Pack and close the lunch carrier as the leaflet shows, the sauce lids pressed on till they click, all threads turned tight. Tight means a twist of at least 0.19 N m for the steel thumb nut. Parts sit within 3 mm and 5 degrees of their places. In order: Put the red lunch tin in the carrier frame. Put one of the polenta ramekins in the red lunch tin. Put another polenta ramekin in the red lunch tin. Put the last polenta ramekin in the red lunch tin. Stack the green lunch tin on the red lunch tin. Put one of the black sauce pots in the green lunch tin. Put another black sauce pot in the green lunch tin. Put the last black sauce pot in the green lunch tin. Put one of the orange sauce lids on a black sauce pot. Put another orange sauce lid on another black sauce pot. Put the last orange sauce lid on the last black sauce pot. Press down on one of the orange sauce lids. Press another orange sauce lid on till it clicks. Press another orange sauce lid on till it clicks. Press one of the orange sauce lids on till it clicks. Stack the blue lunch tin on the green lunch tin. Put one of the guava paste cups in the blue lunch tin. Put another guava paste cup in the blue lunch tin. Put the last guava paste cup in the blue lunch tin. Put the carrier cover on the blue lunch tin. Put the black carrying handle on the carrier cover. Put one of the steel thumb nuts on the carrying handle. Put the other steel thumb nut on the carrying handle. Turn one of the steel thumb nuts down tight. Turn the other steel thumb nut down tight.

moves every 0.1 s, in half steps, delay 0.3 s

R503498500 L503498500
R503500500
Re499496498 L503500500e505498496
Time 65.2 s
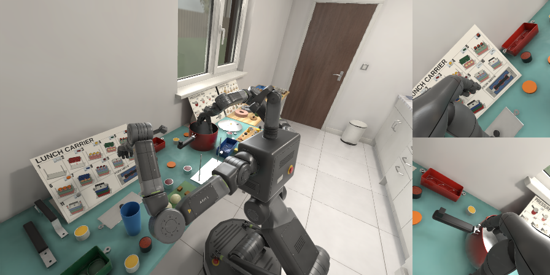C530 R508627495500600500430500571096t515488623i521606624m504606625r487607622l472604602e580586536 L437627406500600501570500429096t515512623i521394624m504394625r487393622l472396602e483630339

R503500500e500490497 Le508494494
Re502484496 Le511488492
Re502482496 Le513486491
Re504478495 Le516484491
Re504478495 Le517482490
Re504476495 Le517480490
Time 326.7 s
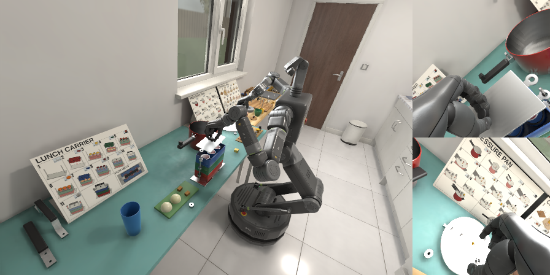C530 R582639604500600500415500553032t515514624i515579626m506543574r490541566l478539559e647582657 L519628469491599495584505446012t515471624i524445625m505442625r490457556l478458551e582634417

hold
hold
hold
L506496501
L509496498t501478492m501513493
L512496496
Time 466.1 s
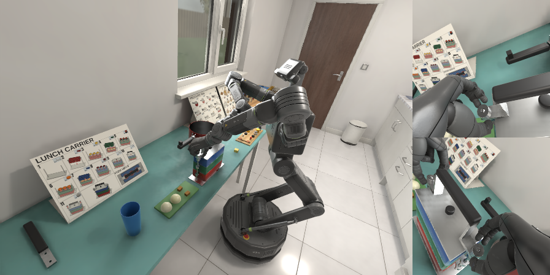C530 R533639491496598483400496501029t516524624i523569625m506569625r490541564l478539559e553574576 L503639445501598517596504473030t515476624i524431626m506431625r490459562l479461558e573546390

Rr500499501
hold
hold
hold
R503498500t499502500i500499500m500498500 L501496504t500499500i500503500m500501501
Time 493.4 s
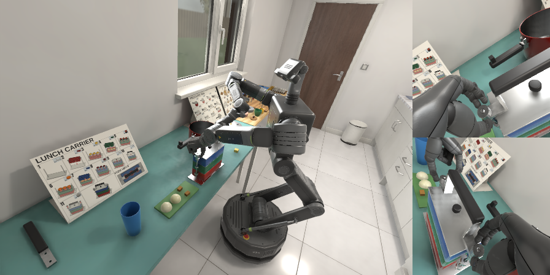C530 R533639491499598482401497488026t514525623i523565624m506569625r490543556l478542551e554575580 L501639446506598516583504444029t515476625i523431626m506431625r490459559l478459553e572565376

Rr500497503 Lr500500502l500500502
Rr500498503l501498503 L502496506r500500502
Rt500499500i500501500r500500505l500500504 Lr500500502
Rr500500505 Lr500500502l501500501
Rt500499500
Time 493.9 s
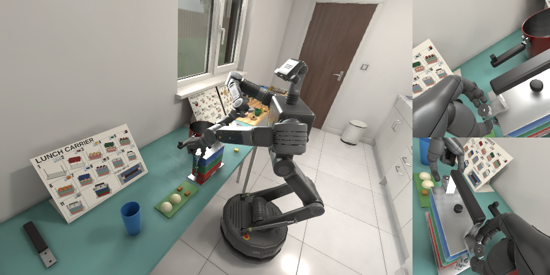C530 R533639491499598482401497488028t515525624i523568625m506569625r490540559l479539554e554575580 L501640446506598516583504444030t515476625i523430626m506431625r490459563l478461558e572565376

Rr500500502l501500502 Lr500501501
Rr500500502 Lr500501501
Rt500505500i500495500m500496500r500500502l501500502 Lt500494500i500506500m501504501
L502498503
R503498500500502500500m500496500l500500501 Lt500494500i500506500m500505500
Ri500499500m500499500 Lt500495499i500503499
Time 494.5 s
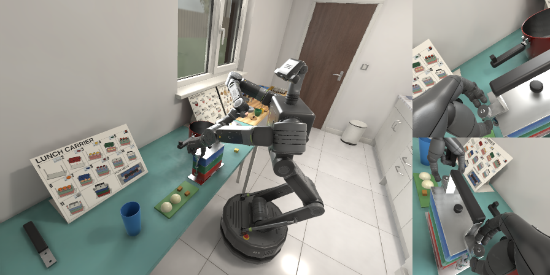C530 R533639491499598482401497488029t515524624i523569625m506569625r490540565l479539558e554575580 L501639446507598516583504444030t515476625i523431626m506431625r490460566l479461559e572565376

R501498502500502500500t502516496i499494498m500494498r500500498l500500499 L501496502500502500500t502486496i499507498m499506497r500500498l500500498
Rt504530488i498487495m499488494r500500497l500500497 Lt503477491i499511496m500510495r500500497
R501498502500514500500t504534485i498485494m499486493l501500497 L500498503500514500500l501500497
R501498502500536500500t504533485m499486494r500500497 L498496504500534500500t502478492i499511496m500510496r500500497
R501496502501552502500t504533485i498485495m500486494r500500497l501501498 L498496504500552500500t501477492i498512496r500500497l501499498
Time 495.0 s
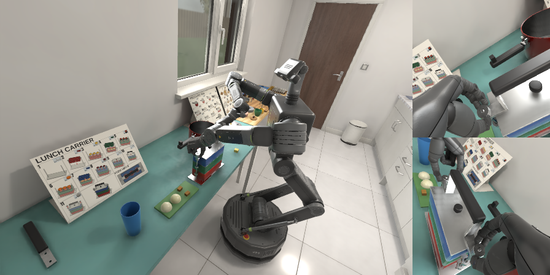C530 R533640491499598483401497490018t515529624i523562625m506564625r490540565l479539559e554575580 L501640446507598516582504443018t515470624i523437625m506436625r490460565l479461559e572566376

R501496502500560503500t505531486i498486495l500500498 L501496504500560500500t500476491m499510496l500500498
R501496502498556501500t506527488i498488496m500487494r500500497l500500498 L502496506501556502500t499477491m500509497r500500497l500500498
R501496504500544500500t508522491i498492496m499490495r500500497l500500498 L502496506501544502500t497479493i498511497m500508498l500500498
R501496504500530500500t509517494i499494498m499491496l500501498 L501496504500528500500t496481493i498509497m501507498r500499497l500499498
Rt509514496i499496499m499493497r500501498l500501498 L502496503500512500500t495483494i499508497m500506498l500499498
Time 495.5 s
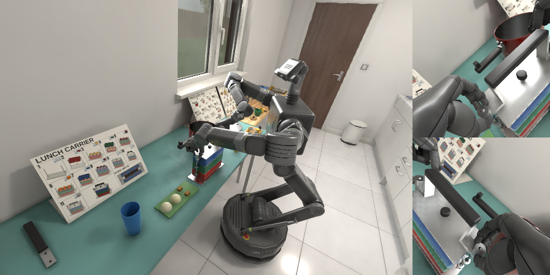C530 R533640490491598484405497531015t510532623i524561624m507564625r491540560l479539555e550574566 L501640446513598512552504415015t519469624i524438625m505438624r490460561l479460555e566576375

Ri499496499m499492497l500501498 Lt494486495i499506498m500504499r500499498l500499498
Rt509515495i498495498r499501498 Lt493488496i499504498m500503499r500499498l500499498
Rt509519494i498491497m499488496r499501499l500501499 L501496502t493489496i499503499m501502499
Rt504510498i499495499m500494498 Lt497494499i500502500m500501500
R500498503t499500500i501500500m500501500r501500501l500500501 Lt501500500i501500500m500501500r500501501l500501501
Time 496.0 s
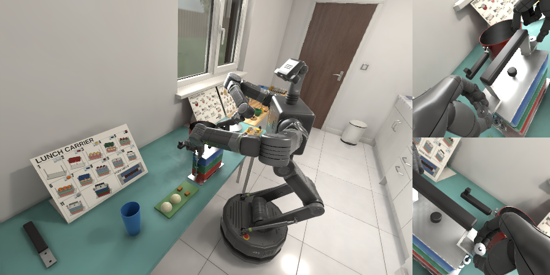C530 R533639491490598486410497542017t512531623i524562625m506564624r490541557l479541552e549574562 L501640447514598511541504409016t518470624i524439625m505438625r490459557l478459552e564578376

R500498503500482500500t499499500i500501500m500502500 L498496501500482500500t501501500m499500500
R500498503500450500500i500502500m500503500 L500498500498448501500t501501500i500498500m500499500
R500498503500428500500t500499499i500503500m500503500 L504498499498428501500t500501500i500498500m500498500
R501498504500430500500t500499499i500504500m500504500 L506496501500432500500t500502500i499497500m500497500
R501498504498446501500t499499499m500502500 L504496502500448500500t498504500i499495500m500496500r500500502l501500502
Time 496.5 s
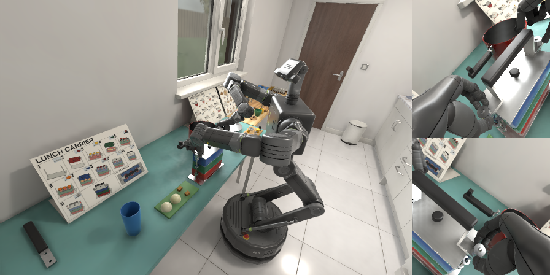C530 R533639491492598484404497528021t512528624i524562625m506565625r491541558l478541552e550574568 L501640447512598513556504417020t519472624i524437625m505436625r490460558l478460552e567576375

R501498502498470501500 L503498500500472500500t497503500r500499504
Lt497502500m501497500r500500505l501501505
R502498499500498500500t501499500i500501500r500499501l500499501 Lt498501500r500501504
Rt502499501i500502500r499499502l501498503 Lr500501503l500500503
Rt502499501 Lr500500502l500500502
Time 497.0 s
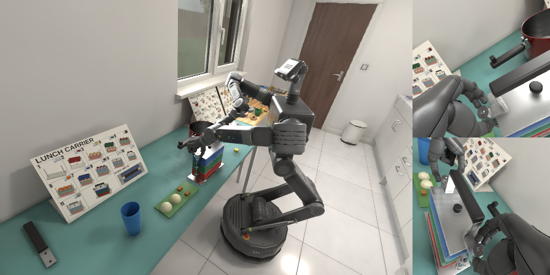C530 R533639491498598482401496489026t511526623i524566625m506568625r491541558l478541552e553576580 L501639447506598516583504444028t517475625i523432625m505432625r490459560l479460554e572566376

Rt503501502i500499501m500498501r499500507l501499506 Lt499496500i500502500m500503500r500499503l500500502
Rt502503501i500497501m500497501l500500505 L502496503500500500500t499494500i500504500m500504500
R503498500500502500500t502504500m500496500 Lm500504500
Rt501502500i500499500m500499500 Lt500496500i500504500m500504500
R502498499500502500500t502513497i499495498m500495498r500500499l500500499 L501498502t500495499i500501500m500501500
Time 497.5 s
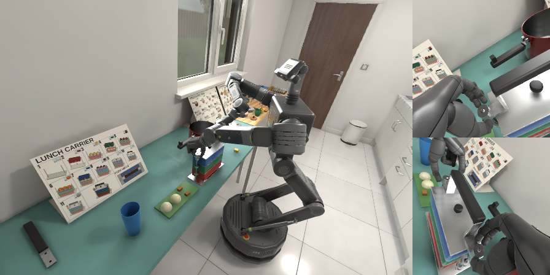C530 R533639491499598482401496488026t514526625i524567626m506567625r490540564l479539558e554576580 L501639447507598516583504444025t515473625i523433625m506433625r490460566l479461559e572566376

Rt503526491i498488496m500489495r500500497l501500497 L501498502500502500500t502482494i499507498m500507497r500500498l500500498
R501498502500508500500t505539482i497482493m499483492 L500498503500508500500t503470487i498513495m499513494r500500497
R501496502498526501500i498485494m499484492r500500497l501501497 L500498503500526500500t504470487i498514495m499513494l501500497
R498496501498546501500i498484494m499483492r500500497l501501497e488484447 L498498504500546500500t503471488m499514494r500500497
R498496501500558500500t505534484i498485494 L498498504500556500500i499514495r500500497l501499498
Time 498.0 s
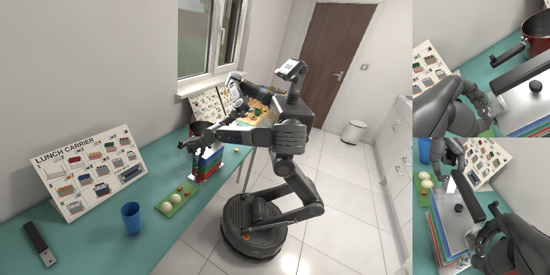C530 R533640491499598483401497490017t514530624i523561624m506563624r490540564l479539558e553576579 L501639446507598516582504443018t515469624i523436625m506436625r490459565l478461558e572566376

R501496504500558500500t503528489i499490497m500485494r500500497l500500498 L499496506500558500500m500513495l500500498
R501496504501548502500t505527489i499492497m499486494r500501497l500500498 L502496506500548500500t498474489i499513496m501510496r500500497l500500498
R502496506501536502500t505522492i499495498m499488495l500500498 L502496506501534502500t496477491i498511497m501509497l500500498
Rt505517494i499498499m499491496r500501498l500501498 L504496505500518500500t495480492i498509497m501507497r499500497l500499498
R502498506500506500500t506512497i499500500m500492497r500501498 Lt493482494m500505498l500499498
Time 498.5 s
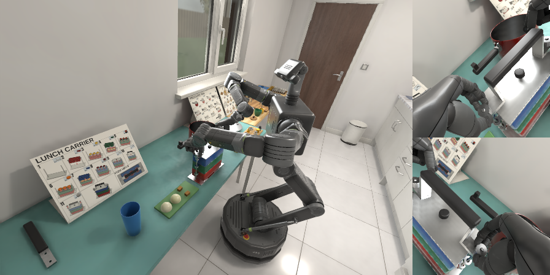C530 R533640490491598484405497532015t513532623i523559624m507565625r490540560l479540554e550573567 L501640446513598512551504414015t520468624i524437625m505438624r491460561l479460555e567576375

R502498506t507510498i500501500m500493498l500501499 L505496504500502500500t491485495i499507498m501504499r500499498l500499498
Ri500499500m500490497r499501499l500501499 Lt491486495m501503499
Rt506513496i500498499m499490496r499501499 Lr500499499l500499499
Rt504510497m499493497 Lt494491497i500505499m500502499
R500498507t501503499i500499500m500498499r501500500 L504496505t499497500i500501500m500501500
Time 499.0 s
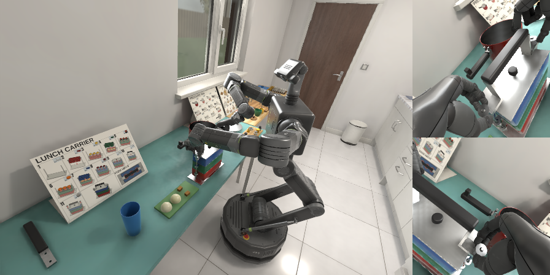C530 R533639490489598485410496543017t513531624i523561624m507566625r490542556l478541551e549573562 L501639447514598511541504409017t519469624i523436625m506438625r490459557l478459552e564578376

R502498509500494500500t499499500i500501500m500501500l500499501 L505496506498492501500t501501500i500499500m500499500r500501501l500501501
R500498510500464500500t499499500i500502500m500502500 L505498504497462500500t501501500
R500498507500432500500t499499500i499503500m500503500 L506498501499434498500t500501500i500497500m500498500
R500498507500426500500t499499499i500503500m500504500 L504496502500430500500t500502500i500497500m500498500
R501498504500438500500t499499499i500504500m500504500 L504496502501440502500t500504500i500496500m500496500e526440508
R500498500500460500500t500498499m500502500 L503498500501462502500i500499500
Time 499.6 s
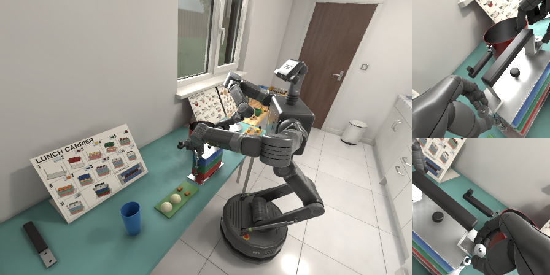C530 R532639491492598484404497527022t513527624i524562624m506566625r491542556l478541552e551574571 L501640447512598512557503418020t519471625i524435625m506436625r490460558l478459552e568574375

R502498499498482501500i500501500 L502498499500484500500t499503500r500500502l501500501
Rt500498500i500501500r500499502l501500501 L502500499t498502500i500500501r500500504l501501504
Rt501499501i500502501r500497503l501498503 Lt497501500i500499500m500499500r500501504l500501503
R502498503500500500500t502499501m500499500r499499506l501499505 Li500499500r500502503
Rt502500501i500502501r499499504 Lr500500502l500500502
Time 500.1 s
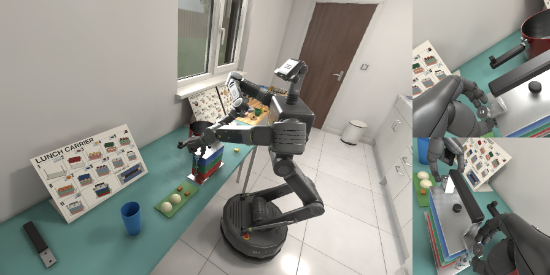C530 R532639492498598482401496488028t513525623i523566624m506570625r491542556l478541552e554575581 L501639447506598517583504444028t518475625i524432625m506432625r490460559l478459553e572565376

Rt502503500i500498500m500496500r499501507l500500505 Lt499495500i500504500m500503500r500499504l501501504
R503498500t501505500i500496500m500495500 Lt499494500m500504500
R503498500500502500500t500505500i500495500m500495500 L501498502t500494500i500505500
Rt500504500m500496500r500500501 Li500503500m500504500
R501498502500502500500t501506498i500498499m500498499 Lt501493498i500502499m500502499
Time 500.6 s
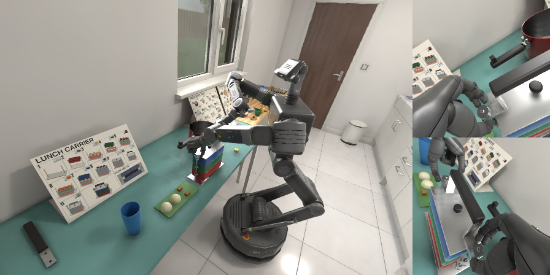C530 R532639492499598482401496488029t515525624i524568625m506569625r490540563l479539557e554575581 L501639447507598516583504444028t515475625i524432625m506431625r490460563l478461557e572565376

Rt502518494i499493497m500493496r500500497l501500498 L501496502500502500500t501483494i499507497m500506497r500500497l500499498
R501498502500508500500t503530488i498488495m499488494 L500498503500510500500t501484495i499506498l501500497
R501498502500528500500t504535484i498485494m499485493r500500497l501500497 L500498503500528500500t501483494i499507498
R500496500500548500500t505536483i498484494m499484493r500500497l501500497 L498496504500548500500t502476491i498510497m500509496r500500497l501499497
R500496500500558500500m499483492 L498496504501558502500t502472488i498512496m500512495r500500497l500500497
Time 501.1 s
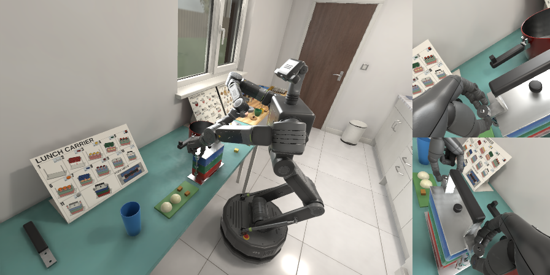C530 R533640492499598483401497490018t515529624i523562624m506563624r490540566l478539559e554575580 L501640447507598516582503444018t516470624i524437625m506436625r490460565l479461559e572566376

R501496502500558503500t508535484i497484494m499482492r500500497l501500498 L498496504501556502500t501469486i498514495m500513495
R501496504500548503500t510531486i497487495m500484493r500500497l500500498 L501494504500546500500t499469486i498515495r500500497l500500498
R501496504500534500500t513526491i497491497m500487495l500500498 L503494508500534500500t497470486l500499498
R501498504500518500500t514520494i498494498m501490496r500501497l500500498 L505496506500518500500t495472488i498514495m500510496r500499497
Rt515515496i498496499m499491497l500501498 Lt493476490i498512496m500508497l500499498
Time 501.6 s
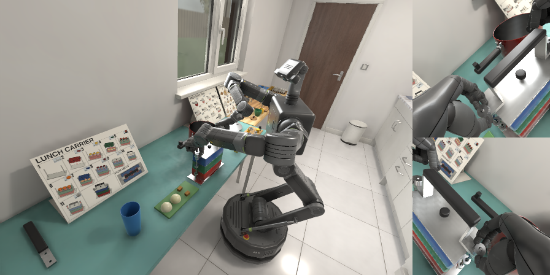C530 R533640491492598484404496528014t508532623i524559624m505563625r490540561l479539555e550574568 L501640447512598513555504416016t520468624i523437625m506437624r491460561l479461554e567576375

Rt515511498i499498500m500493498r500501498 Lt492479492i499510497m501506498
R501498504500502500500t513508499i499499500m500495498r500501498 Lt491482493i499509497m501504498r499499499l500499499
Rt505505499i499499499m500497498r500501499 Lt494489496i500506498m501503498
Rt494502499i500499499m500499499r500500501 L501496504t500497499i499501499m500501499r500500501
R501498502500490500500t492501499i500500499m500501500 L501496504500490500500t502501500i499499500m499500500r501501501l500501501
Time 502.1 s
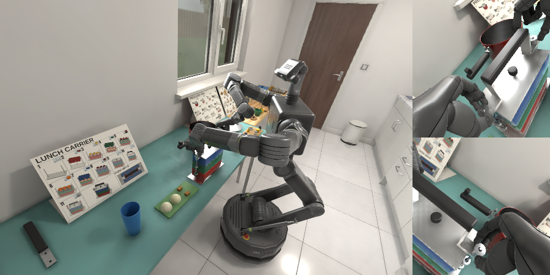C530 R533639491489598486409496542017t511530623i524561625m506564625r490541558l479540552e549574563 L501640447514598511541504409015t520468624i523437625m505438624r491459557l479460552e564578376

R500498503500460500500t493500499i500501500m500502500 L501496502500460500500i499498500m499499500
R501498504500432500500t495499499i500502500m500502500 L504496499500432500500t501500500i500497501m500498501
R502498506500428500500t497499499i500503500m500503500 L506496501500430500500t500501499i500497500m500497500
R501498504498438501500t501496500i500505501m500504501r500500502l500499502 L504498502500442500500t500503499i500496500m500496500
R500498503498462501500t504497501i500505501r500500503l501498503 L503498500500464500500t500503500i500498500
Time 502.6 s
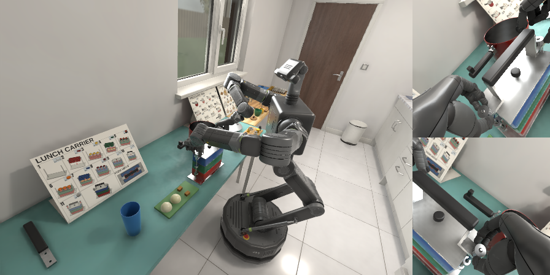C530 R532639491491598485405496532020t511528624i524561624m506565625r490541558l479540552e550574567 L500640447513598512552504415019t521471624i523436625m505437624r491460558l478460552e566576376

Rt505498501i500504501m500502500r500499503l500499505 Lt499503500m500499500
R502496499500496500500t504499501l500500503 Lt497502501m501499501r499500503l501501503
Rt503500500i500502500r500500502l500500502 Lt496502500i501499500m501498501r499501504
Rt502500500r500500502l501500502 Lt496501500m501498501
R502498503t501502500i500498500m500499500r500500505l501500503 Lt497499500i500501500m501500500r500500506l500500505
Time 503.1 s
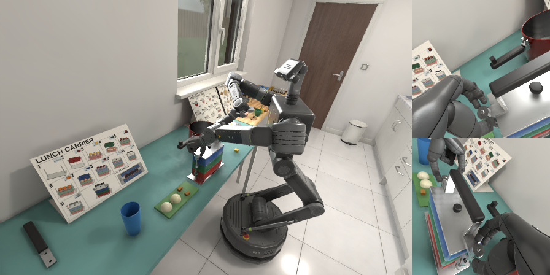C530 R532640492498598483401496489029t512524624i524567625m506569626r490541561l479539555e554576581 L501639447506598517583504444026t521474624i523432625m505433624r491460558l478460552e572566376

R504498502500502500500t501505500i500495500m500495500 Lt498496500i500504500m501504500
L501498502l500500504
R503498500500502500500t500504500i500496500m500495500 Li500504500
Rt500502500i500499500m500499500 L501498502t500497500i500503500m500503500
R501498502500502500500t501514496i499494498m500495498r500500498l500500499 Lt500494499
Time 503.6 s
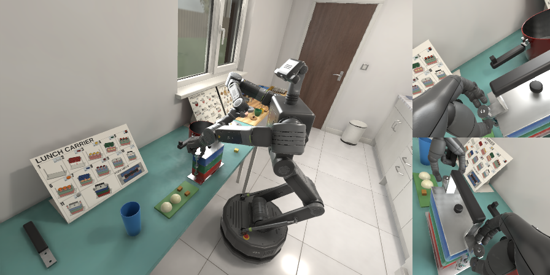C530 R533639492499598483401497488027t515526624i524567625m506568625r490540565l479539559e554576581 L501639447507598517583504444027t516474624i524432625m506432625r490460565l479461558e572566376

R501498502500504500500t503529489i498487495m500488494r500500497l500500497 L501498502498504501500t502478493i499510497m499510496r500500497l500500498
R501498502498520501500t505536483i497483493m499484492 L501498502498520501500t504465484i497517493m499516492l501500497
R501498502498542501500t504533485i498485494r500500497 L500498503500540500500t504464483i497517493m499517492
R500496500500556500500t504533485i498484494m499484493r500500497l501501497e484484437 L498498504502556499500t503465484i497518493m500517492r500500497l501499497
R498496501500558500500t506530487i498485495 L498496504500560500500t501467485i498517494m500516493r500500497
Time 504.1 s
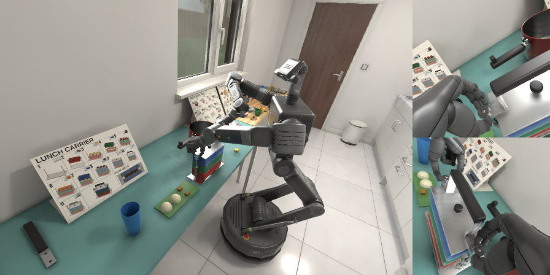C530 R533640491498599483400497492016t515531624i523561624m506563624r491540564l479539558e553576579 L501639447507598516581504442017t516470624i524437625m506437625r490460565l479461559e571568375

R500496503501552502500t508528489i497488496m500485494r500500497 L501496504500552500500t497472488i498514495m500513494l500500498
R501496504501540502500t510524491i498492497m500488495r499500497l500500498 L502496506500538500500t494479493i499510497m499508497r500500497l500500498
R501498504500524500500t512518495i498496499m500491497l500500498 L505496506500524500500t493482494i499509498m500506498l500500498
Rt513512497i499498499m500493497r500501497l500500498 Lt492483494m500505498r500499497l500499498
Rt513508499i499500500m499495498r500501498l500501498 Lt491487495i499507498m501503499l500499498
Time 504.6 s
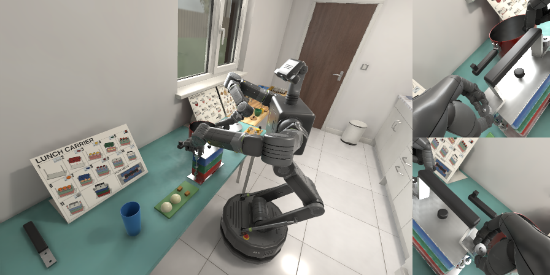C530 R533639491491598485406497533014t508532623i524559624m506564625r491540561l479540554e550574566 L500640447513598512550504414016t521469624i524437625m506439624r491460561l479460555e565577376

R502498506t507505499i500501500m499496498 Lt491490496i499505498m501502499
Rt503504499m499497499r500501499 Lt493492498i499504499m501501500r499499499
Rt497501500m500499500r500501500 Lt498496500i500502500m500501500r499500500
Rt496499500i500499500m501500500r500500501l500499501 Lt503499500i500500501m499500500r500500501l500500501
Rt496498500i500500499m501501500r500499501 Lt503500500i500499500m499500500
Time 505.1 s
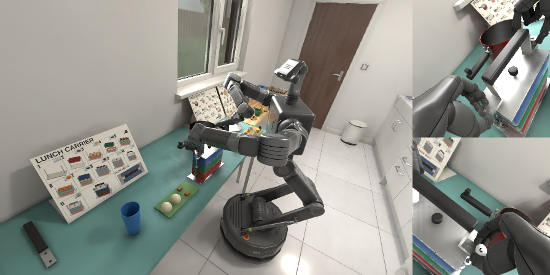C530 R532639491490598486409497542015t519532624i523559624m506565625r490541557l479541551e549574563 L500639447514598511541504409017t518470624i524437625m506439624r491459558l479459552e563578377

Rt496498500i500501500m500502500 Lt502501500i500498500m500499500
Rt497498500i500503500m500503500 Lt501501500i500497500m500497500
Rt499496500i500505501m500505500 Lt500504500i500494500m500495500
Rt499494500i500508501r500500502l500500503 Lt498505499m501493500r500500502l500500502
Rt500495500m500502500r500501505 Lt497504500l500500503
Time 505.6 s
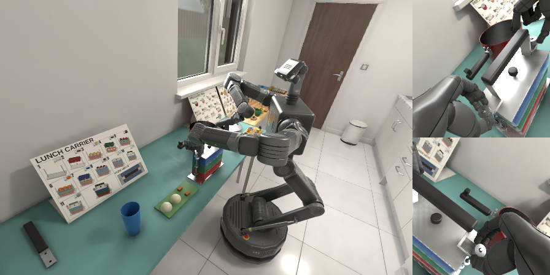C530 R533639491490598486410497543021t516528624i524562625m507567625r490540558l478540552e549574563 L500639447514598510541504409021t519472625i524435626m505437625r490459558l478459553e563578377

Rt500498500r500500505 Lt497502500r499499504l500500503
Rl500501503 Lr499500504l500500503
Ri500501500r500500502l500500503 Lm500499501
Rr500500502 Lt499500500r500500502l500500502
Lr500500502
